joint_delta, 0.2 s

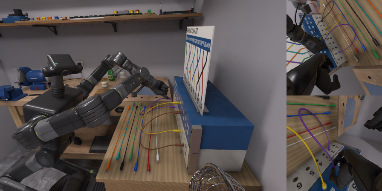R joints 127 6 -92 69 85 -55 -47, 678 82 145, 81 -17 -57, -2 95 -31, 1, tips 19 34 107, 20 56 109, 7 45 63, -11 43 55, -22 42 51. L joints 152 51 -104 113 81 -77 -18, 542 249 195, 56 61 -56, -55 78 30, 12, tips 17 -28 107, 18 -66 108, 7 -43 74, -10 -40 66, -21 -39 60. Torso joints 136. Base. Camera 612 -694 513, -9 91 -41, 100 8 -4

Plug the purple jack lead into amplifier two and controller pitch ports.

R494498499491499504493499t501509495i501492495m500500500r500500499l501500500 L500500500500501500499501t500500500i500500500m500500500r500500500l500500500 B500500500
